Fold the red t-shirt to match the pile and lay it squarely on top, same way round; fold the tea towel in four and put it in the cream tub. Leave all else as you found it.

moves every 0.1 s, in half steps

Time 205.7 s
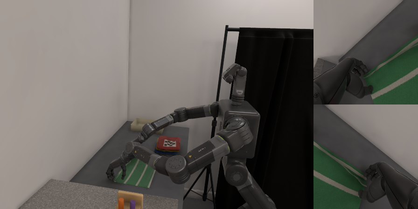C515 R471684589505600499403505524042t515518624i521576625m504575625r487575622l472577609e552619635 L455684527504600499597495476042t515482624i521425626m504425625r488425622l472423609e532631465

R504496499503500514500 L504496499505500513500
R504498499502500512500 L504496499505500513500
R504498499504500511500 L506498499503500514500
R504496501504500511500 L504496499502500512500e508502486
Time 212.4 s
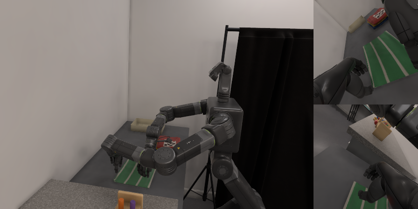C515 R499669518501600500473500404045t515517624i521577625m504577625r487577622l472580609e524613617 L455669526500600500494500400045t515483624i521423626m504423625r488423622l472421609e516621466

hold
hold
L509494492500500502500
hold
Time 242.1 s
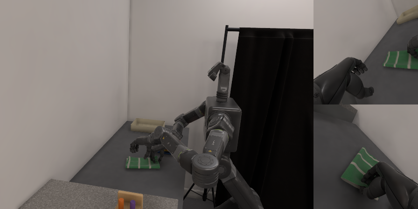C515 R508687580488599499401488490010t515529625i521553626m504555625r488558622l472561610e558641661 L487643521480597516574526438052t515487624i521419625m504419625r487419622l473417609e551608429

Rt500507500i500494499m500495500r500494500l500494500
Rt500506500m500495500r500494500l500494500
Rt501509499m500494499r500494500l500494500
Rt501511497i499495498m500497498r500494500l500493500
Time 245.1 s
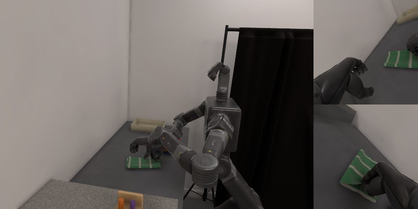C515 R508683580488599499401488490000t514535625i522549625m502550626r488547622l472549610e556639661 L486643521480597516575526438052t515487624i521419625m504419625r487419622l473417609e550608429

R494468499498500502500
R494472501
R492472500500500502500
R488472500501502504500
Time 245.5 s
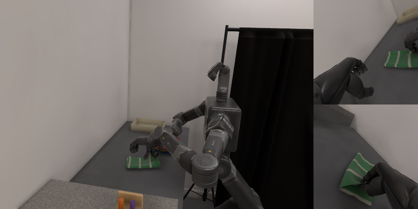C515 R506677580486599499401486490000t514535625i522549625m502550626r488547622l472549610e554637661 L486643521480597516574526438052t515487624i521419625m504419625r487419622l473417609e550608429

R490476500
R492480501498500502500
R492484501
R494488501
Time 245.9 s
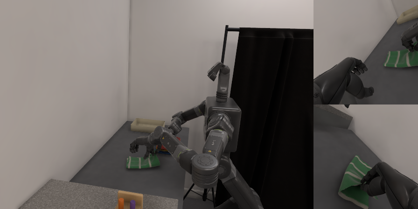C515 R504673580485599498402485490000t514535625i522549625m502550626r488547622l472549610e552636661 L486643521480597516574526438052t515487624i521419625m504419625r487419622l473417609e550608429

hold
hold
R500498502
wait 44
R504504501
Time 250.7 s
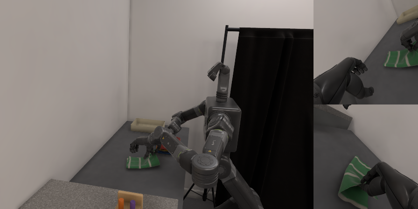C515 R503672580485599498402485490000t514535625i522549625m502550626r488547622l472549610e552636661 L486643521480597516574526438052t515487624i521419625m504419625r487419622l473417609e550608429

R507510503
R511518502500500498500
R513524502
R513528502501500496500
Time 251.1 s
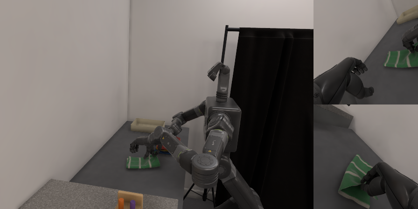C515 R505675580485599498402485490000t514536625i522549625m502550626r488547622l472549610e554637661 L486643521480597516574526438052t515487624i521419625m504419625r487419622l473417609e550608429

R513528502e506504501
R510526500500500498500
R508526500
R508526500
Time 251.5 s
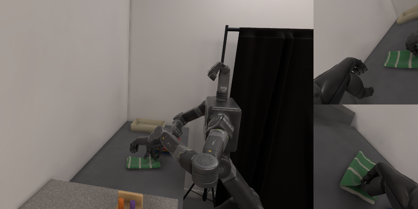C515 R507681580487599499401487490000t514536625i522549625m502550626r488547622l472549610e555639661 L486643521480597516574526438052t515487624i521419625m504419625r487419622l473417609e551607429

R507522503
R505516503
R502512502
hold
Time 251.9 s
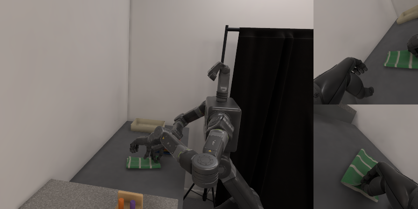C515 R508685580487599499401487490000t513536625i522549625m502550626r488547622l472549610e557641661 L486643521480597516574526438052t515487624i521419625m504419625r487419622l473417609e551607429

hold
R502498502
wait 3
R500496502t505533485i497485493m503493496r499505500l499504501
R498494502t503509496i499508501m502510500r499514502l497517502
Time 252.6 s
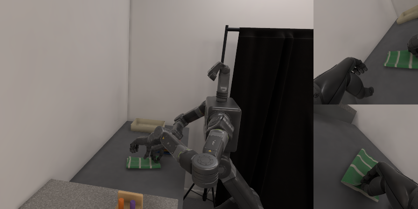C515 R508685580487599499401487490000t513536625i522549625m502550626r488547622l472549610e557641661 L486643521480597516574526438052t515487624i521419625m504419625r487419622l473417609e551607429

R499492504t502483500i500527501m501523500r499529501l499530501
R499492504t502472501i500532501m501530500r500528500l502530499
Rt500470501i499526499r501518499
Rt500485499m501512499r501510498l502509498
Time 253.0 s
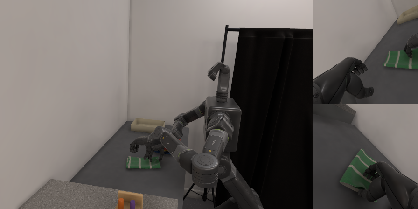C515 R508684580487599498401487490050t515515625i522580627m504579626r487578623l472582610e557640661 L486643521480597516574526438052t515487624i521419625m504419625r487419622l473417609e551607429

Rt500496499i499503499r501506499
hold
hold
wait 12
R500502502
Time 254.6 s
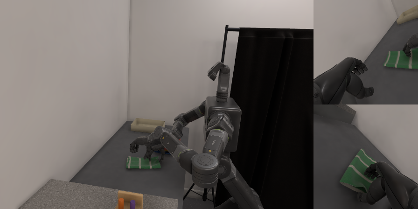C515 R508684580487599498401487490057t515511624i521583626m504583625r488583622l472585609e557640661 L486643521480597516574526438052t515487624i521419625m504419625r487419622l473417609e551607429

R500506500
R500510500
R500510500
R500510502
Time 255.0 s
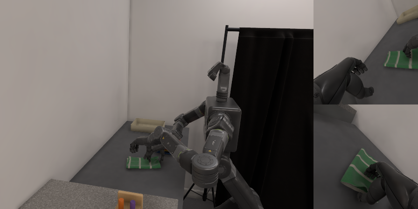C515 R508686580487599498401487490057t515511624i521583626m504583625r488583622l472585609e557641661 L486643521480597516574526438052t515487624i521419625m504419625r487419622l473417609e551607429

R500508502
hold
R500506502
hold
hold
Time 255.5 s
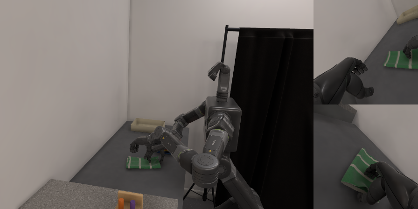C515 R508686580488599498401488490057t515511624i521583626m504583625r488583622l472585609e557641661 L487643521480597516574526438052t515487624i521419625m504419625r487419622l473417609e551607429

R496506503t501504501i500497500m500497501r500497500l500498500
R494506503500500502500t500506501i500495500m500495501r500495500l500495500
R493508503501500504500m500495500
R493508503501500506500t501505500i500495500m500494500r500495500l500496500
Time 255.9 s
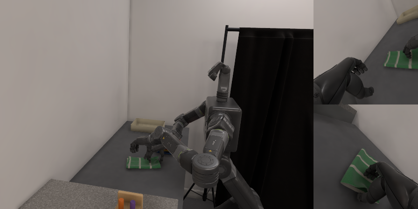C515 R507686580487599498401487490053t514510625i521578626m504578626r488579622l472581609e557641661 L487643521480597516574526438052t515487624i521419625m504419625r487419622l473417609e551607429

R491508504501500506500i500495500m500494500r500495500l500496500
R491510504499500506500i500495500m500495500r500495500l500496500
R490510502t501501500i500494500m500494500r500495500l500496500
R491510504501502506500i500494500m500494500r500495500l500496500
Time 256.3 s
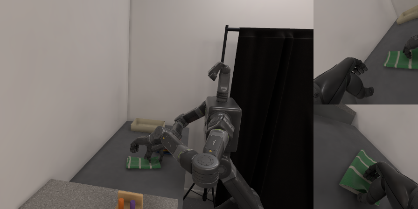C515 R506686579485599498402485490048t514508624i521571626m504571626r488572622l472576609e557641660 L487643521480597516574526438052t515487624i521419625m504419625r487419622l473417609e551607429

R491510504501502506500i500494500m500494500r500495500l500495500
R491512504499500506500t501502500i500494500m500494500r500495500l500495500
R490512502499500506500i500494500m500494500r500495500l500495500e502502502
R491512504501500508500t501504501i500494500m500494500r500495500l500495500e500502500
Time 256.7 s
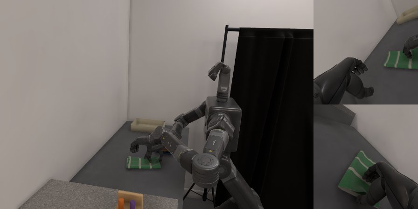C515 R505686579483599497402483490046t514503624i521565626m504564626r488567622l472570609e557641660 L487643521480597516574526438052t515487624i521419625m504419625r487419622l473417609e551607429

R491514504501502508500t501504501i500494500m500494500r500495500l500495500
R491514504500502508500i500494500m500494500r500495500l501494500
R491516504t501504500i500494499m500494499r500495500l501494500
R489516504500500508500t501503500i500494499m500494499r500495500l500494500
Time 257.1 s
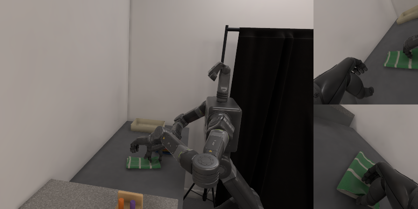C515 R503685579481598497402481490041t514499624i521556625m504555625r488560622l473562609e556641660 L487643521480597516574526438052t515487624i521419625m504419625r487419622l473417609e550608429

R489516504i500494500m500494500r500495500l500495500
R489518504501502508500t501503500m500495500r500495500l500494500
R487518505501502508500i500495500m500495500r500495500l500494500
R489518504500502510500t501502501i500494499m500495500r500494500l500494500
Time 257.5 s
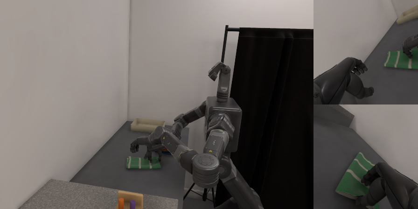C515 R502685579479598498403479490037t514498624i521551626m504549625r488554622l472555610e556641660 L487643521480597516574526438052t515487624i521419625m504419625r487419622l473417609e550608429

R491518506t501512501i499495498m500498499r500492500l500493500
Rt502527500i499491496m500496497
Rt503542497i498487493m501494495
Rt504543495i498487493m501494496
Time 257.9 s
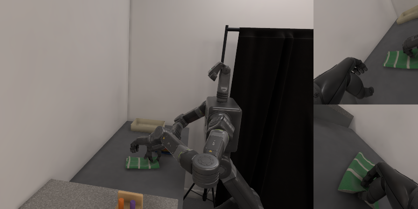C515 R501686579478598497403478490002t515523624i520538620m505543622r488547622l472549610e556641660 L487643521480597516574526438052t515487624i521419625m504419625r487419622l473417609e550608429

Rt504537489i498488494m500493497
R498510502501500504500t503527490i498490495
Rt503528490
Rt503529489m499497499
R499510504
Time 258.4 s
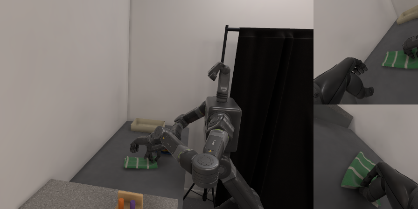C515 R501686579476597497403476490000t515525623i520539621m506541622r488547622l472549610e557642660 L487643521480597516574526438052t515487624i521419625m504419625r487419622l473417609e550608429

R499508504t503530489
R499504504
R498498502
R498490502
R498482502
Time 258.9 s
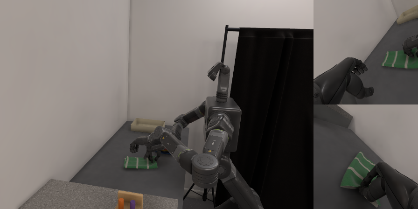C515 R501685579476597498403476490000t515526623i520539621m506541622r488547622l472549610e557642660 L486643521480597516574526438052t515487624i521419625m504419625r487419622l473417609e550608429

R498478502
R498478500
R498478500
R498478500
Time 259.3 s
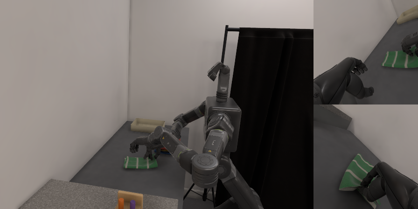C515 R500682579476597498403476490000t515526623i520539621m506541622r488547622l472549610e556641660 L486643521480597516574526438052t515487624i521419625m504419625r487419622l473417609e550608429

R498478502e490486502
R496480501
R496482501
R496486501
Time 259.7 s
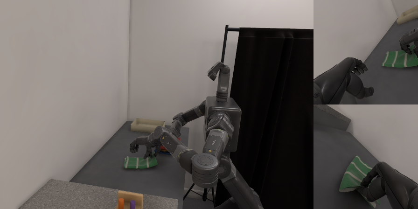C515 R499677579476597498403476490000t515526623i520539621m506541622r488547622l472549610e554638660 L486643521480597516574526438052t515487624i521419625m504419625r487419622l473417609e551607429

R496490503
R498494502
R500496502
hold
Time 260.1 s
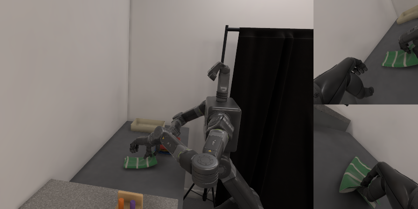C515 R499676579476597498403476490000t515526623i520539621m506541622r488547622l472549610e554638660 L486643521480597516574526438052t515487624i521419625m504419625r487419622l473417609e551607429

hold
hold
R496490501
R490478502
R484462501500502500500
